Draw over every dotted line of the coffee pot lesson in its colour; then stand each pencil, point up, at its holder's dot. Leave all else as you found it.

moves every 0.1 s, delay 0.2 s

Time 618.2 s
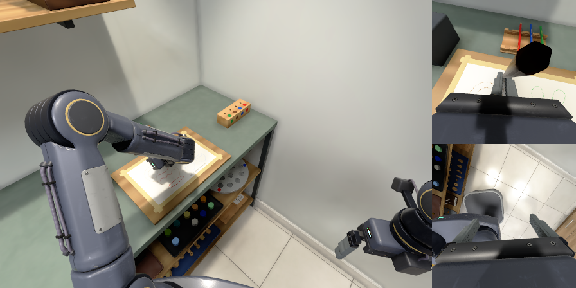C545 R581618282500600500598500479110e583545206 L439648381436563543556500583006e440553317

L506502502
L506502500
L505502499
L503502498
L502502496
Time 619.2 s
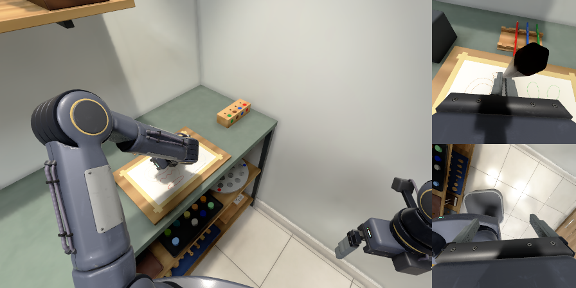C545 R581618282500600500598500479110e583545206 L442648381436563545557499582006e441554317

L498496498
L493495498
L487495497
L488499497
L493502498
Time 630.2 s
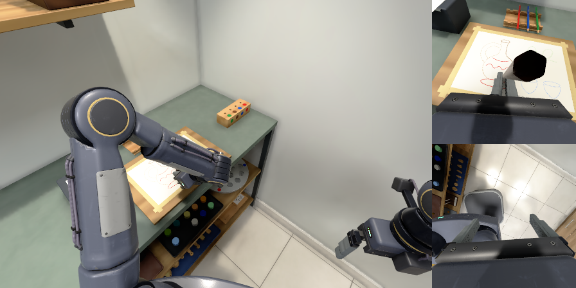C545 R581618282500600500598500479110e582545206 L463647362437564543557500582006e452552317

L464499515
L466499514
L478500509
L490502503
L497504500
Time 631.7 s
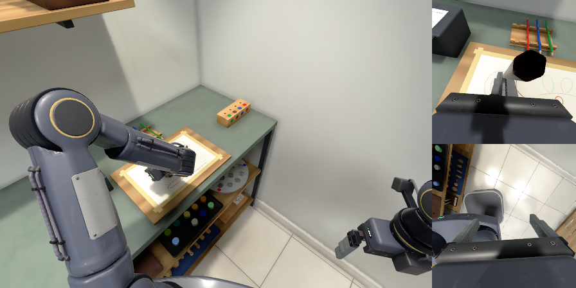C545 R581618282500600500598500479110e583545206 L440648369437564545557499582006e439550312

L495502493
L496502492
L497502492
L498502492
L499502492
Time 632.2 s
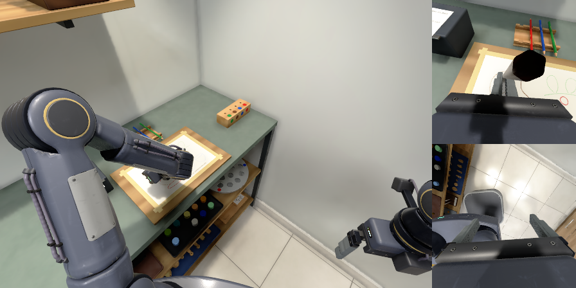C545 R581618282500600500598500479110e583545206 L439648367437564545557499582006e438549311

L500502492
L501502492
L501502492
L501502492
L502502492
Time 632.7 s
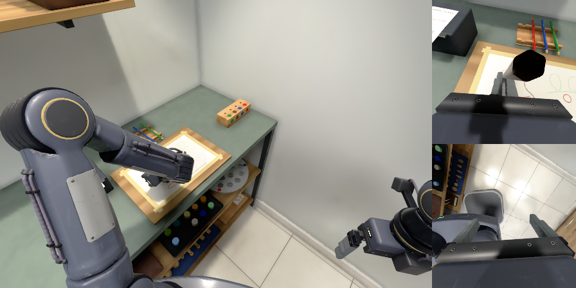C545 R581618282500600500598500479110e583545206 L439648364437563545557499582006e438548310

L503502492
L504502493
L504502494
L505502494
L505502494
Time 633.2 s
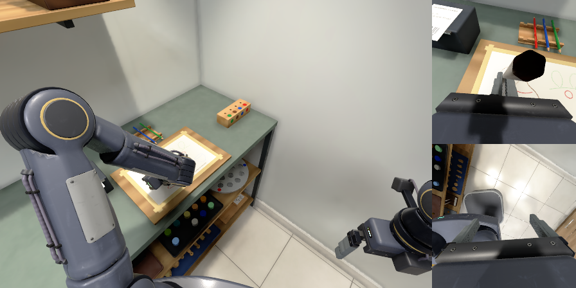C545 R581618282500600500598500479110e583545206 L440648361436563544557499582006e439548310

L506502495
L506502496
L507502496
L507502496
L507502497
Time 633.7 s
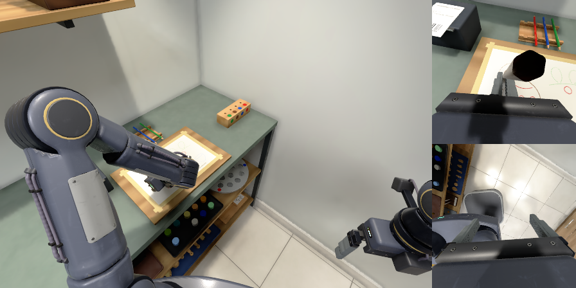C545 R581618282500600500598500479110e583545206 L443648360436563544557500582006e440548310

L507502498
L508502498
L508502499
L507502500
L507501500
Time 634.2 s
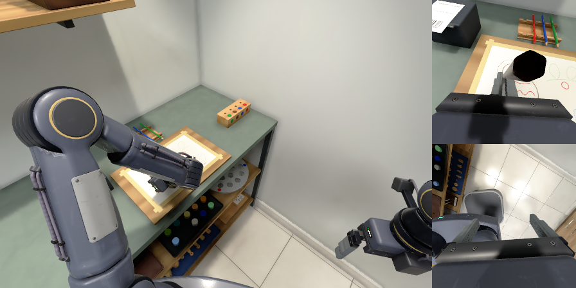C545 R581618282500600500598500479110e583545206 L446648359436563544556500583006e442548311

L505499500
L501496502
L493495512
L488496523
L485497529
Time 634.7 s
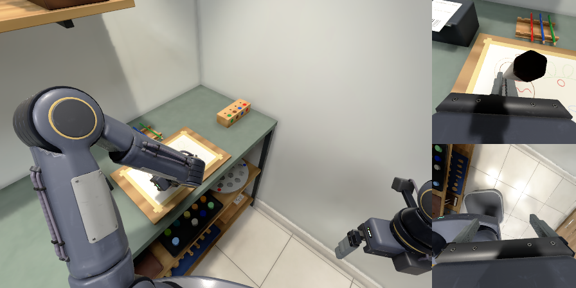C545 R581618282500600500598500479110e583545206 L447647360437564544557500582006e442548311

L486499528
L491501518e495506507
L496502508
L499503502
L500504500
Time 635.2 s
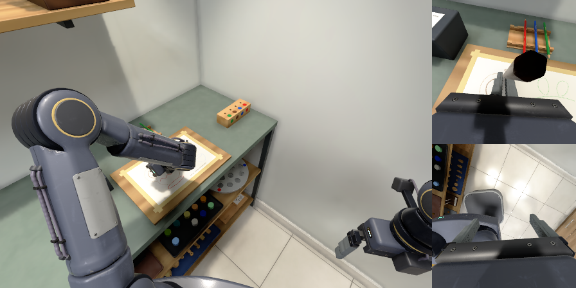C545 R581618282500600500598500479110e583545205 L441647373437564543557500582006e439550313

L500503499
hold
hold
L497502497
L494502496
L492502495
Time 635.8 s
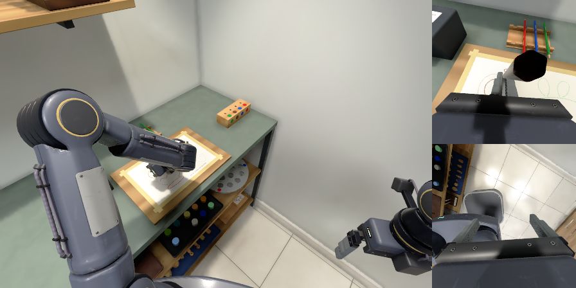C545 R581618282500600500598500479110e583545206 L441648373437564544557500582006e439551314

L492502495
L493502494
L494502494
L494502494
L493502494
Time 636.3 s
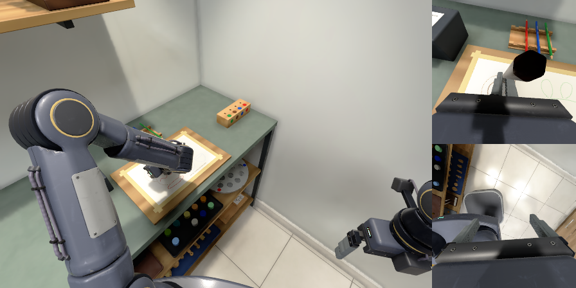C545 R581618282500600500598500479110e583545206 L439648372437564545557499582006e438551313

L494502493
L494502493
L495502493
L496502493
L496502493
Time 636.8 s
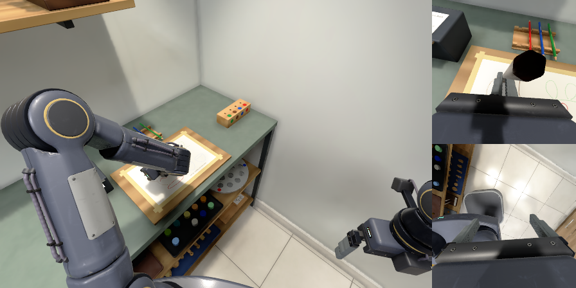C545 R581618282500600500598500479110e583545206 L437648370437564545557499582006e437550311

L497502492
L497502492
L498502492
L498502491
L499502492
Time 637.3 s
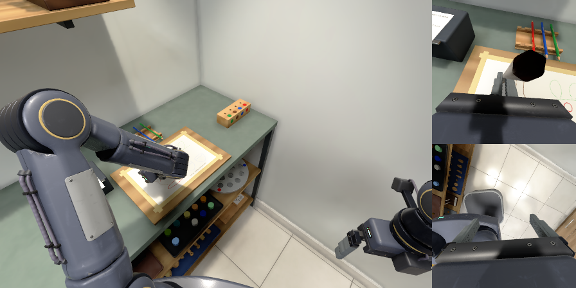C545 R581618282500600500598500479110e583545206 L436648368437563545557499582006e436549310

L499502492
L500502492
L500502491
L501502492
L501502492
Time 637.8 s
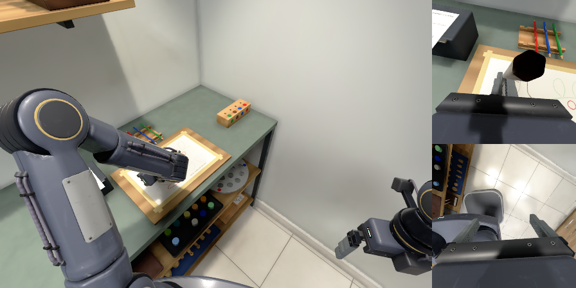C545 R581618282500600500598500479110e583545206 L435648365437563545557499582006e436548309

L502502492
L502502492
L502502492
L502502492
L503502493
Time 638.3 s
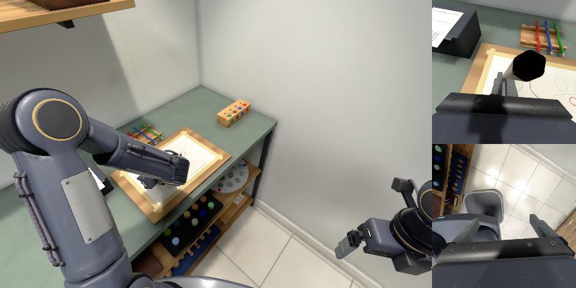C545 R581618282500600500598500479110e583545206 L436648362437563545557499582006e437548308

L503502493
L504502493
L504502493
L504502494
L504502494
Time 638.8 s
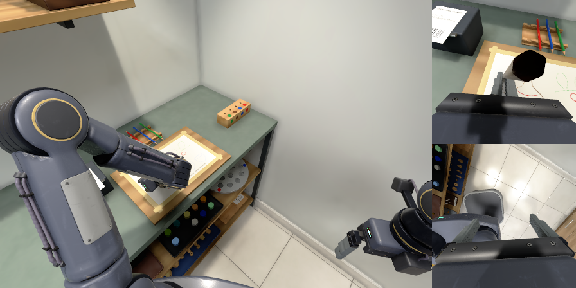C545 R581618282500600500598500479110e583545206 L438648360436563544557499582006e437547308

L505502494
L505502494
L505502494
L506502495
L506502495
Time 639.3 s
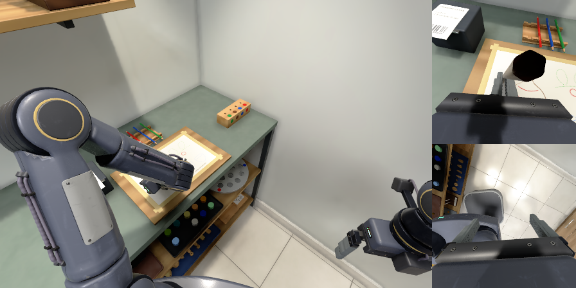C545 R581618282500600500598500479110e583545206 L439648358436563544557500582006e438547308

L506502496
L506502496
L507502496
L507502496
L507502497
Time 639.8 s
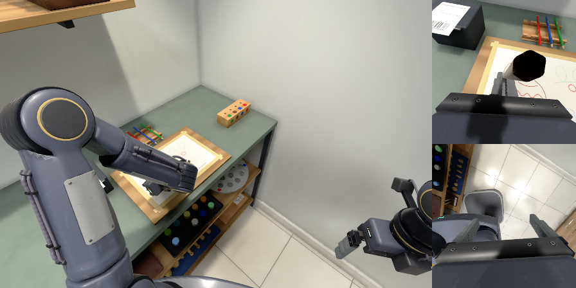C545 R581618282500600500598500479110e583545206 L442648356436563544557500582006e440547309

L506502497
L506502498
L507502498
L507502499
L507502499
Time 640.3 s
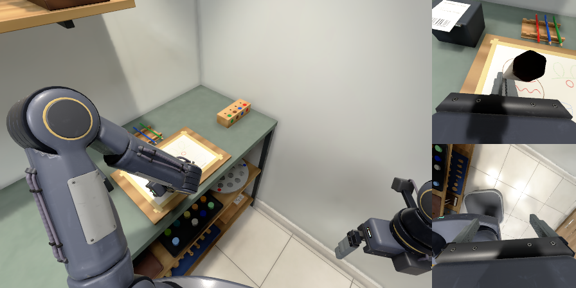C545 R581618282500600500598500479110e583545206 L445648355436563544556500583006e441548310

L507502499
L508502499
L508502500
L507502500
L504499500
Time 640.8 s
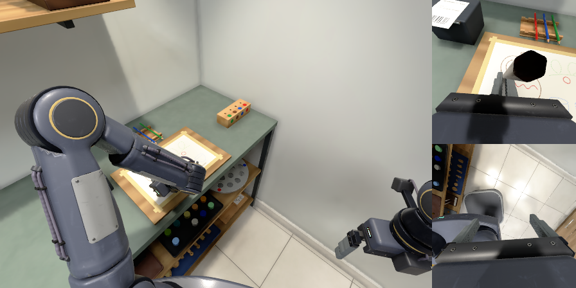C545 R581618282500600500598500479110e583545206 L448648355436563544556500583006e443548311

L501497501
L493495512
L486495523
L483497528
L484499529
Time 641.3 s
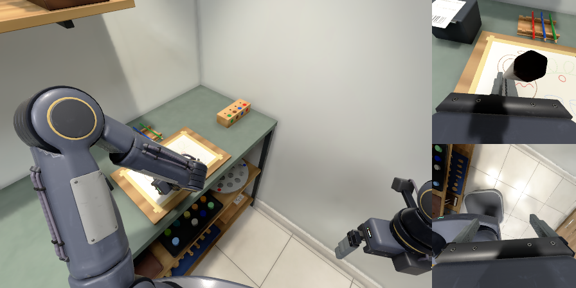C545 R581618282500600500598500479110e583545206 L448647358437564544557500582006e442548310

L485499529
L486499527
L491501518
L495502508
L499504502e497505505
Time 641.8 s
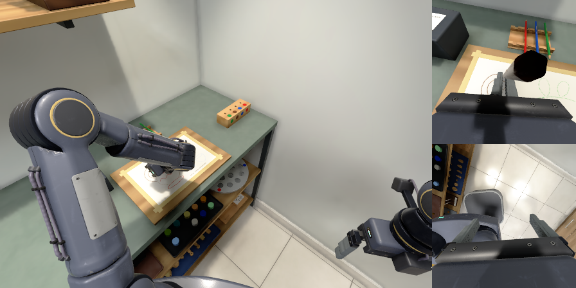C545 R581618282500600500598500479110e583545205 L440647373437564543557500582006e439550313

L500505499
hold
hold
L502502497
L504502496
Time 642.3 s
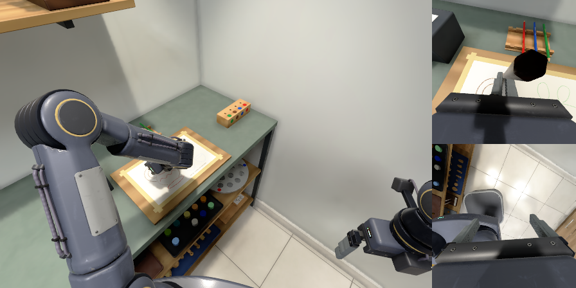C545 R581618282500600500598500479110e583545206 L439648376437564544557500582006e438552315

L505502495
L506502494
L506502494
L506502494
L506502494
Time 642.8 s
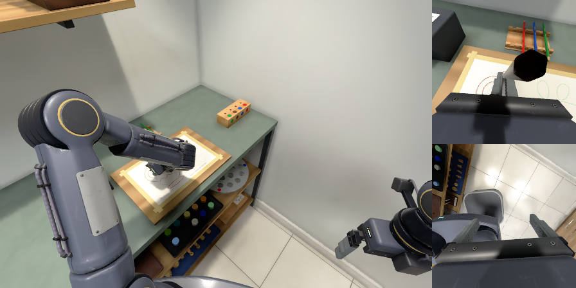C545 R581618282500600500598500479110e583545206 L440648375436563544557500582006e439552315

L506502495
L506502495
L505502494
L505502494
L505502494
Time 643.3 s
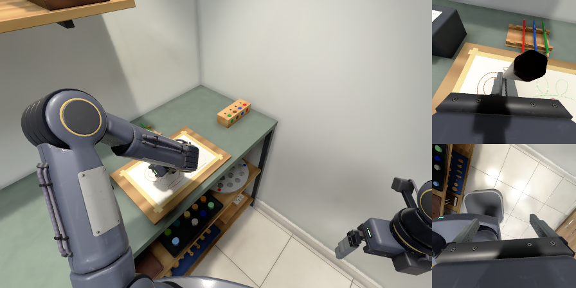C545 R581618282500600500598500479110e583545206 L442648373436563544557500582006e440552315

L506502494
L506502494
L505502494
L505502494
L505502493
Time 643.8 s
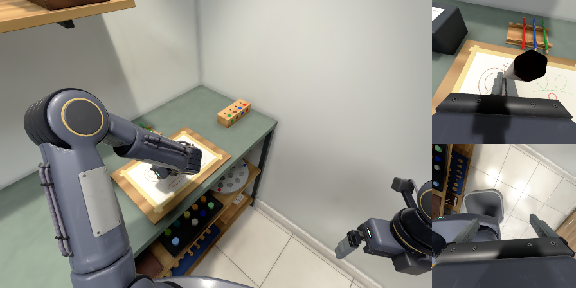C545 R581618282500600500598500479110e583545206 L445648371436563544557500582006e441552315

L505502493
L504502493
L503502493
L503502493
L503502493
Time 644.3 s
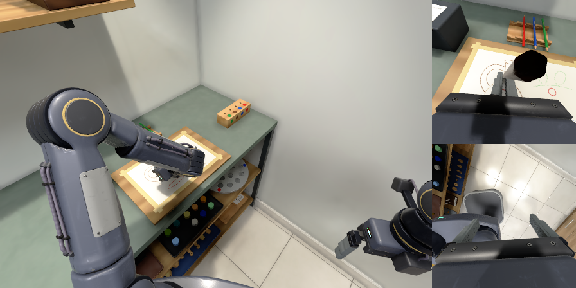C545 R581618282500600500598500479110e583545206 L447648369436563544557500582006e442551315

L502502492
L501502492
L500502491
L500502491
L499502492
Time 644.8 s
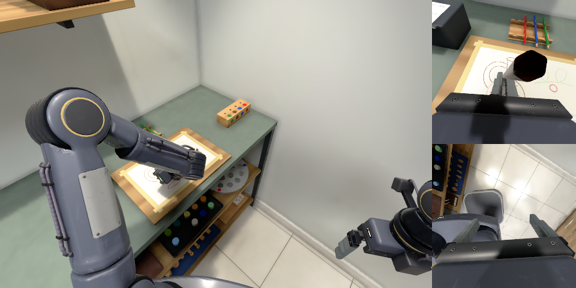C545 R581618282500600500598500479110e583545206 L448648367437563545557499582006e442551314

L499502492
L498502491
L498502491
L498502492
L499502492
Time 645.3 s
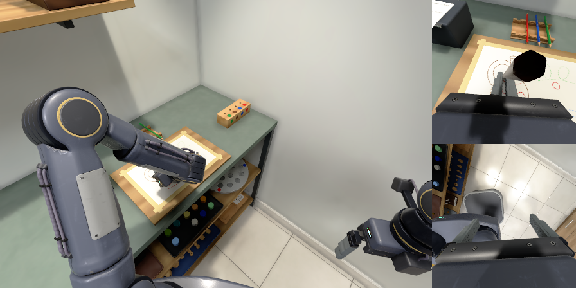C545 R581618282500600500598500479110e583545206 L448648364437563545557499582006e442550313

L499502492
L500502492
L500502491
L501502491
L501502492
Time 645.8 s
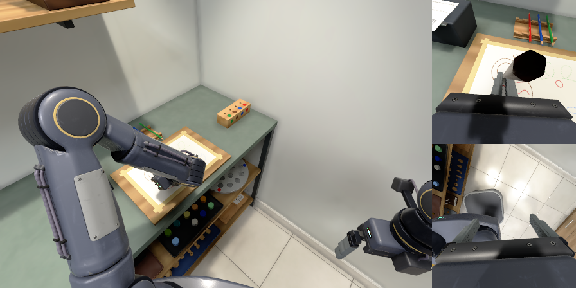C545 R581618282500600500598500479110e583545206 L447648361437563545557499582006e442549312

L501502492
L501502492
L502502492
L503502492
L503502492
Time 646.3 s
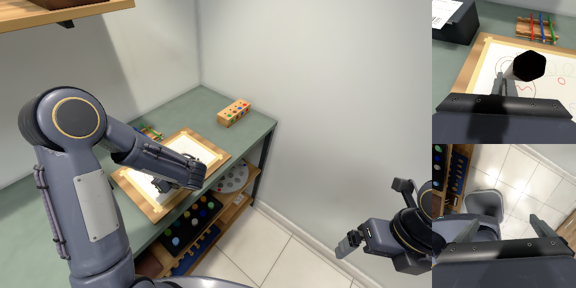C545 R581618282500600500598500479110e583545206 L448648358437563545557499582006e443549312

L503502493
L503502493
L504502493
L504502493
L504502494
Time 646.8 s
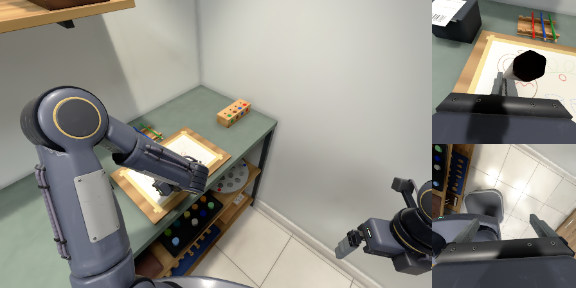C545 R581618282500600500598500479110e583545206 L449648356436563544557499582006e444549312

L505502494
L505502494
L505502494
L506502495
L506502495
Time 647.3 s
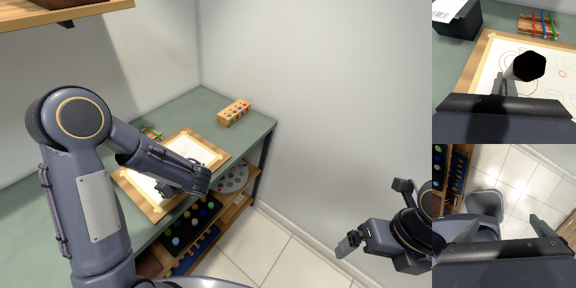C545 R581618282500600500598500479110e583545206 L451648354436563544557500582006e445549312

L506502496
L506502496
L507502497
L507502497
L507502497
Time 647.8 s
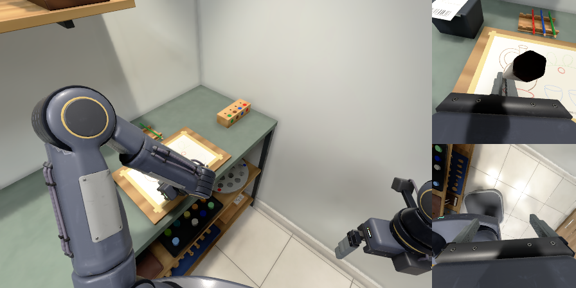C545 R581618282500600500598500479110e583545206 L454648352436563544557500582006e447549313

L507502498
L507502498
L507502499
L507502499
L507502500
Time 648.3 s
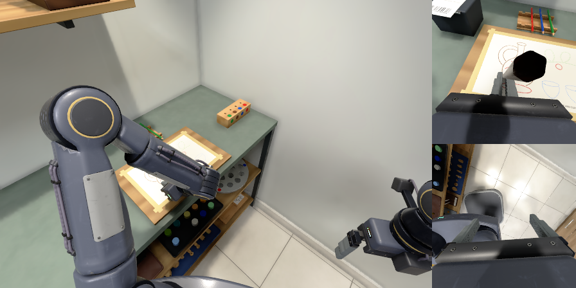C545 R581618282500600500598500479110e583545206 L457648352436563544556500583006e449549314

L507502500
L507502501
L507502501
L507502501
hold
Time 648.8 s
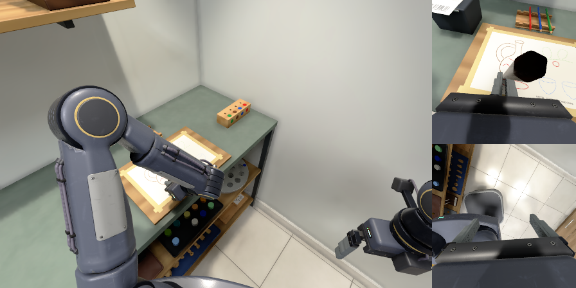C545 R581618282500600500598500479110e583545206 L460648352436563543556500583006e450550315

hold
hold
L501499500
L501495500
L499492500499503498500
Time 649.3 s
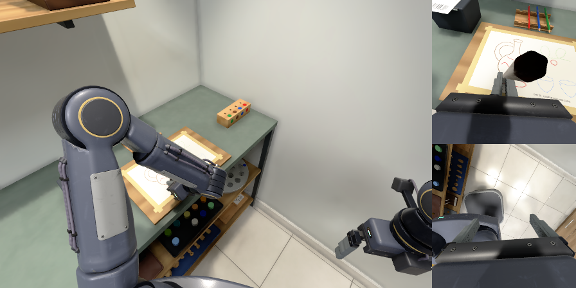C545 R581618282500600500598500479110e583545206 L461648352436563543556500583006e451550315

L499492501497507497500
L498493503495512495500
L498493505494515493500
L497492507492518492500
L495492510490520492500
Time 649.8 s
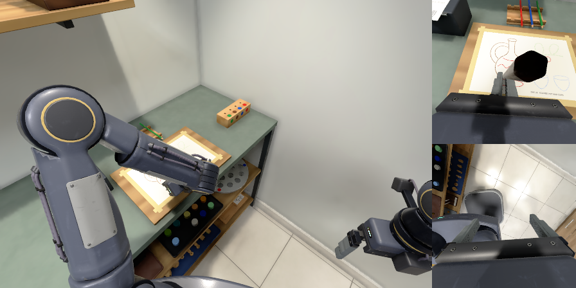C545 R581618282500600500598500479110e583545206 L461645354447570548567501574006e445546309

L492492511489520493500
L491491513489521493500
L490491514489521494500
L489491514489521496500
L487491516488522497500
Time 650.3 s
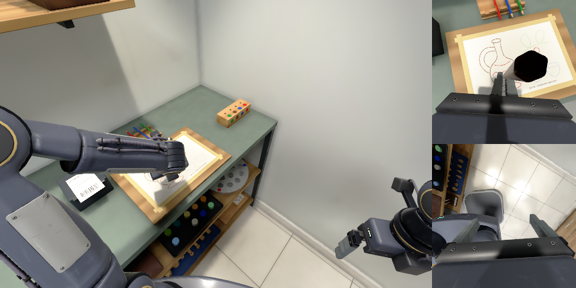C545 R581618282500600500598500479110e583545206 L457641360475585547590501545006e431541291

L486491517487522498500
L485491516487521499500
L484492516488522500500
L484493516488522500500e487513518
L484493516487521501500
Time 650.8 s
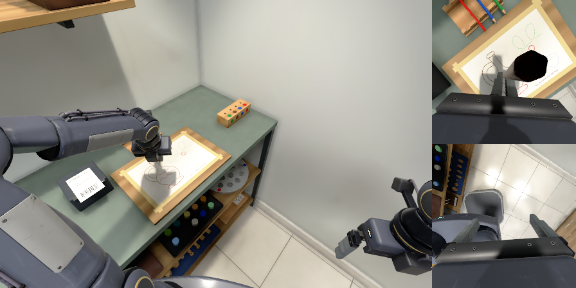C545 R581618282500600500598500479110e583545206 L450636369495595531600503506006e425541288

L483494515487521503500
L483495514488521504500
L483495514489522505500
L484496513489521506500
L487496511491518506500
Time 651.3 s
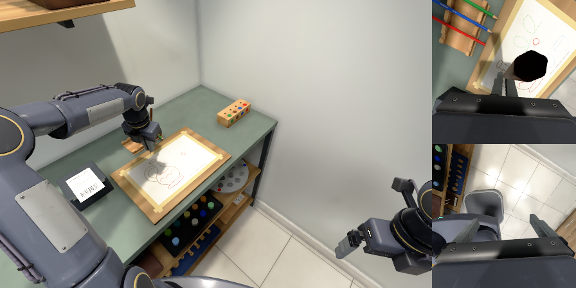C545 R581618282500600500598500479110e583545205 L441633378500600509594503466006e420549300

L489497509492515506500
L490498507495510504500
L493499506498506503500
L496499503
hold
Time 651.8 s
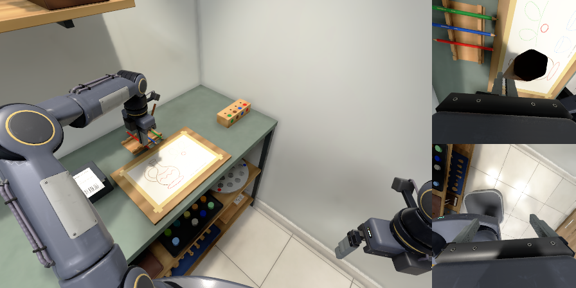C545 R581618282500600500598500479110e583545205 L434631383492600495581504441006e420557311

L500499499500500500500
hold
L499499499499501500500
L496499501498503501500
L493498504497506503500
L490498505496511505500
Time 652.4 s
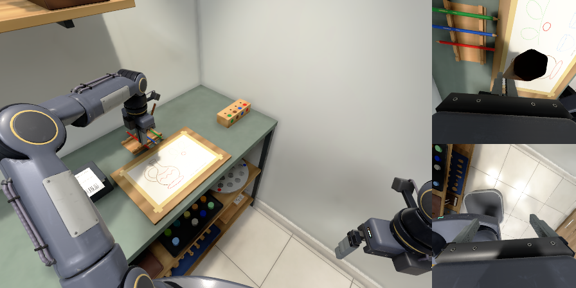C545 R581618282500600500598500479110e583545205 L433631384490599494579504439006e421558312

L488499506494515507500
L485500507493517508500
L482501509493519510500
L481501511494520511500
L480502512494520512500
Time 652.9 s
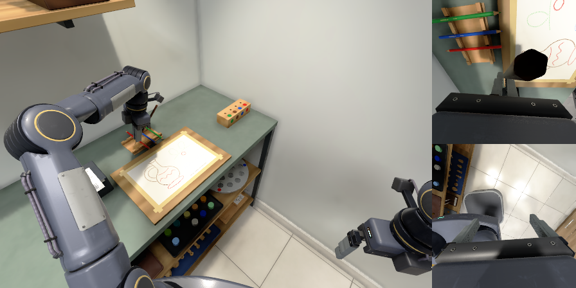C545 R581618282500600500598500479110e583545205 L427631388477597488561505421006e423562318

L479503513495520512500
L478504514497520512500e501508507
L478504515498521512500
L479505515498520512500
L479506516499520513500
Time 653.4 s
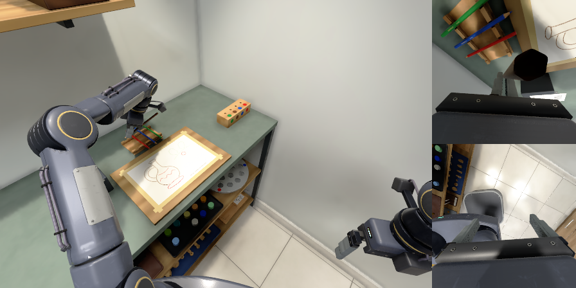C545 R581618282500600500598500479110e583545205 L415633396452588493525506403006e426567324

L481506516501520513500
L481507515502520512500
L482507514502520512500
L483508514503520513500
L486508514505521512500
